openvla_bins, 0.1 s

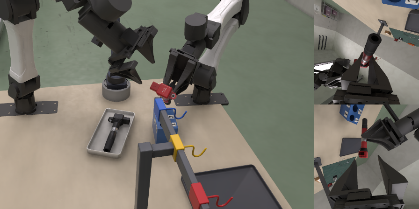R -31 -82 798, 71 56 43, 47 -83 30, 60. L 25 -22 878, -43 67 -60, 89 43 -16, 21. Camera 685, 7 -80 -59

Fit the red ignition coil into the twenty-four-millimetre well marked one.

128 128 128 128 128 128 204 127 128 128 127 128 128 38
